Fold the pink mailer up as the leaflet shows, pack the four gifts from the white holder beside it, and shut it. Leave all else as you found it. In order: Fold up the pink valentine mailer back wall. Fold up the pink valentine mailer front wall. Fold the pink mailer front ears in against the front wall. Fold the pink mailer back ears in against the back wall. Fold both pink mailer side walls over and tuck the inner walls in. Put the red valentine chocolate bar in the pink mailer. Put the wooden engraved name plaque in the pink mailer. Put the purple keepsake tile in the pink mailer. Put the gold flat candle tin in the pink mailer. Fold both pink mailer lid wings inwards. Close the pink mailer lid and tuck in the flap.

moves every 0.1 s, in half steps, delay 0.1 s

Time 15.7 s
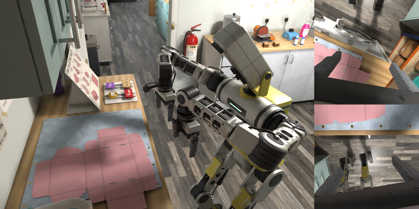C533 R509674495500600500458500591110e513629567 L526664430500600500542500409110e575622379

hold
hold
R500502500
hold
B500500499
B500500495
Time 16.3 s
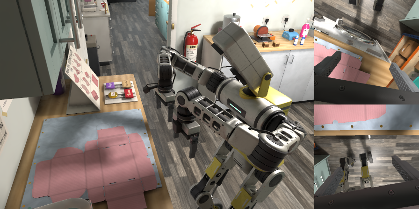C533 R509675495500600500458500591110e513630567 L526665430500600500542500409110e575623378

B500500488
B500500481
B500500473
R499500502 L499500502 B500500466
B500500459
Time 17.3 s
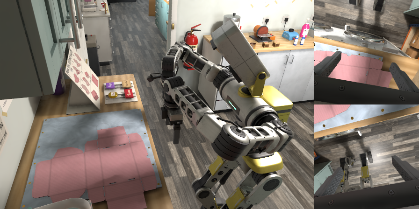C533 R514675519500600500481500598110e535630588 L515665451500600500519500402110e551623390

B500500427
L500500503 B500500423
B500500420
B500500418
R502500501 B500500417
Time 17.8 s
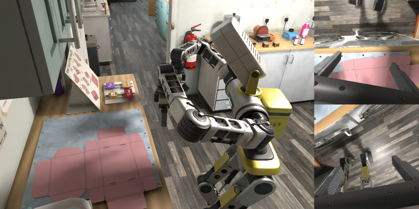C533 R527675544500600500509500600110e566630604 L509666479500600500491500400110e526623410

B500500417
B500500416
B500500417
B500500418
B500500420
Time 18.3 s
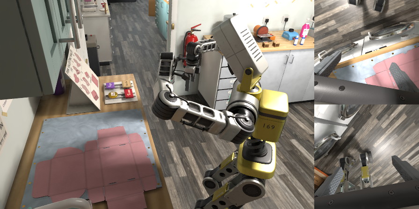C533 R547675565500600500537500593110e605630612 L511666508500600500463500407110e507623440

B500500422
B500500425
B500500429
B500500434
B500500439
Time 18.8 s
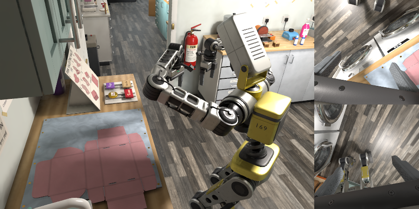C533 R576675581500600500564500577110e642630608 L523665538500600500436500423110e498623471

L498500499 B500500444
R497500500 B500500450
B500500456
B500500463
B500500470
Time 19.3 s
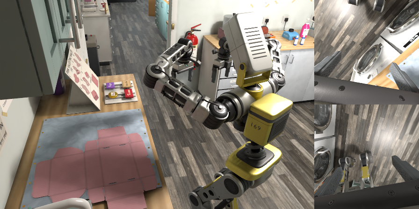C533 R595675586500600500579500562110e665630599 L535665554500600500422500438110e497623494

B500500478
L498500499 B500500485
R498500499 B500500492
B505500498
B516500500
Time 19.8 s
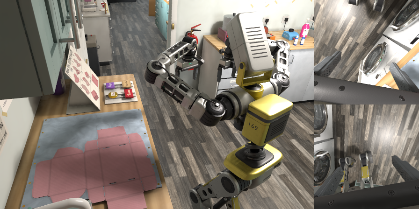C533 R603675587500600500583500556110e674630594 L541665560500600500417500444110e498623503

B532500500
B545500500
L498502503 B554500500
B556500499
B553500499
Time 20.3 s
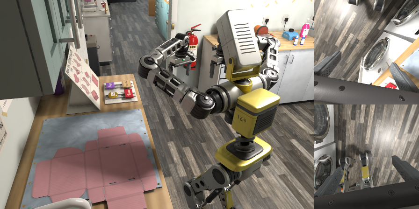C533 R593675601500600500583500556110e664630610 L531665575500600500417500444110e488623518

B544500500
B531500500
B515500500
B503500503
B498500509
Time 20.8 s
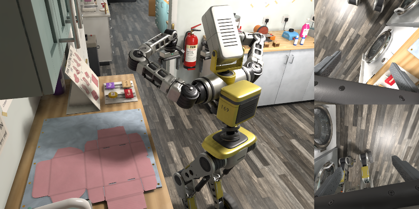C533 R581675619500600499583500556110e652630627 L519666592500600500417500444110e476623535

B499500518
B501500527
R497500500 L497500500 B502500535
B502500543
L498500499 B502500551
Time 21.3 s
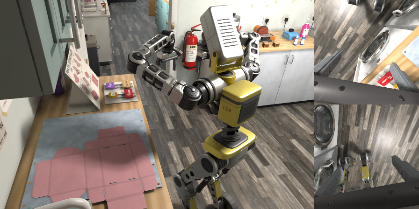C533 R573675618500600500579500562110e643630631 L514665586500600500422500438110e476623526

B502500557
R499500502 B502500563
B502500568
R498500499 B502500573
L500500497 B502500577
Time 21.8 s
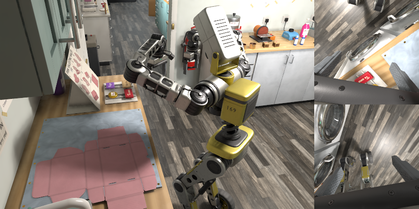C533 R551675613500600500563500578110e616630641 L500665569500600500437500422110e476623502

B502500580
B502500581
B503501582
B503501582
B503500582
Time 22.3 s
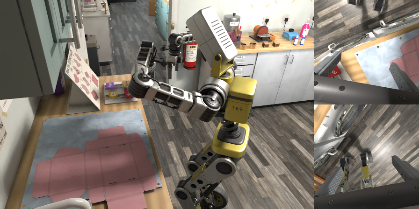C533 R526675600500600500540500592110e577630645 L489665544500600500460500408110e485623469

B502500580
B502500577
B502500573
B502500569
B502500564
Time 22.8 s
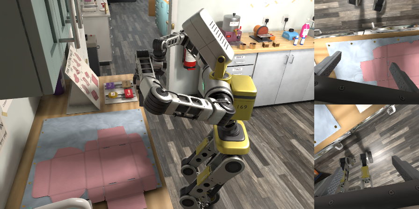C533 R503675579500600500511500599110e539630637 L484665514500600500489500401110e503623442

B502500558
L499500502 B501500551
B501500544
R502500501 B501500536
R500500503 B501500528
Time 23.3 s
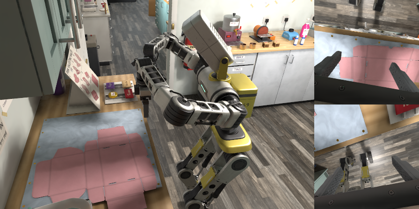C533 R491675558500600500487500599110e515630625 L488665490500600500513500401110e520623427

B501500519
L500500503 B500500510
hold
hold
hold
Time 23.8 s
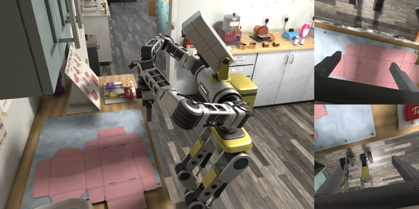C533 R489675552500600500481500598110e509630621 L489665485500600500519500402110e525623423

hold
R475508474496534502500 L484512471502464504500
R451516446491568506494 L470522443506428509494
R439520432490580507500 L462528427507414510500
R440522433490580507490e467488450 L464528428507414510494
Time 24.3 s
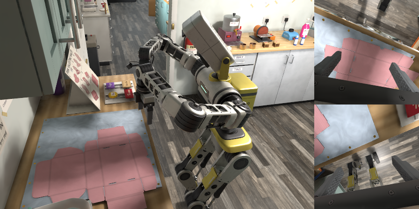C533 R483676547498600497505503600108e505630617 L486668479496600501544503410104e528625419

R441520436488580509500e470488447 L466526432506416509500
R441520436488580509494e470490443 L464526431506416509494
R439520434488580506500e471492438 L463528430506414512500
R439520434487580508493 L464528431506414512495
R441520436487580508500 L464526431507416510500e519506482
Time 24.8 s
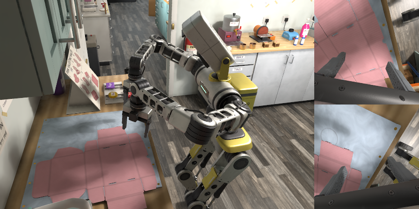C533 R467682529488599493571514569092e497627602 L476675460486599500594514470092e535629409

R441520436484580505494 L463526430508416509494
R441520436479580502500 L463526430514416511500
R442520437476578499494 L464530428519416512493
R444518438473578500500 L462528427523418512500
R444518438471578498495 L462528427525420514494
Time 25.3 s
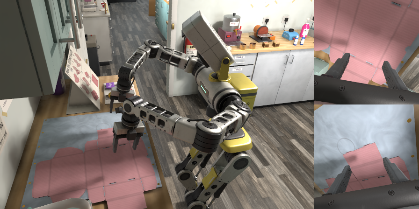C533 R452687512480597490598520500073e491629584 L467683441478598497586521547074e540633404

R444520438471576498500 L462528427526420515500
R442520437471576498494 L462530427526420515494
R444518438471576498500 L462528427526418515500e510516490
R444518438470576500494 L462528427525418514494e506510495
R444518438470576500500 L462528427525420514500
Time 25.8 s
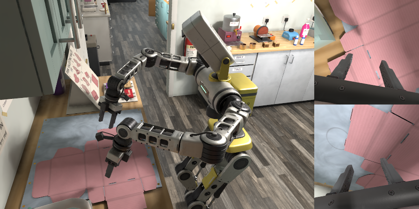C533 R437692495472594482572509431062e488635567 L456691420466594500525509596062e544639400

R446518442473572500494 L464526431525426514494
R468512463483546500500 L478516456516454509500
R490504487 L494504485505484504500
L499498502
hold
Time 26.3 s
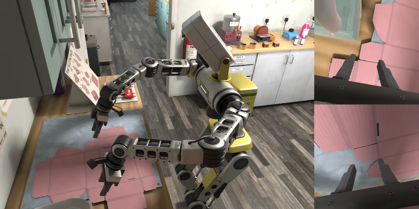C533 R427696484464591481531493405050e490641552 L449696407459591497475492596050e543642400

hold
hold
R493542502 L494542505
R489582504500502500500 L487580508
R489578504 L486576505
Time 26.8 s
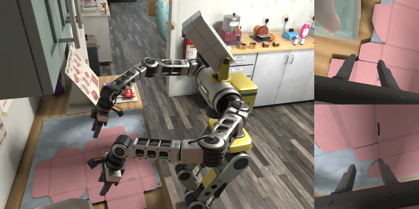C533 R426699484463591481532493405050e490642552 L449699407459591496475493597050e543643400

R493540502 L493540502
R507514498 L504512508
R517504500 L511504516
R521500526502502491500 L514500535502502491500
R522500554503502482500 L514500558505504484500
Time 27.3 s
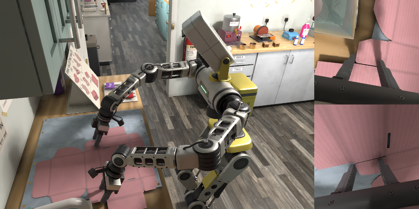C533 R426710485463591481531493405050e489648552 L448710409459591496475493597050e541648401

R522502567504502481500 L510500570504504481500
R522502567504504481500e493486552 L511502568504504481500
R524504568506504479500e496490549 L514502568506504479500
R523506570506504479500e497494548 L514502568506504479500
R523506570504504478500 L511502568506504479500
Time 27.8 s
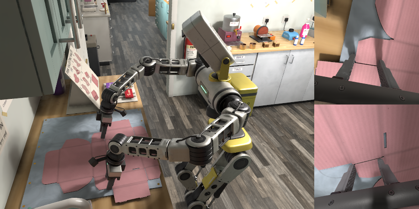C533 R432710501478597486527492404050e487645566 L452710426475597501477493597050e534646406

R523506570506504479500 L511502568507504480500
R523506570506504479500 L511502568504504481500
R524506565506504479500 L512502567504504481500e467494538
R519506554503502482500 L509502554506502485500
R513506540502502487500 L505502536506502489500
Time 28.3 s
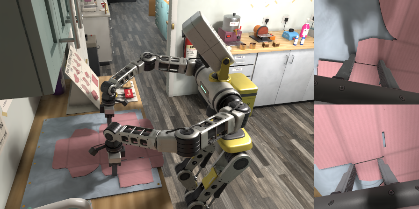C533 R438710520496600491522492403050e487644578 L455711444494600505479493598051e525645415

R502508527 L502504514502502494500
R495508516 L498504496
R493504510
hold
hold
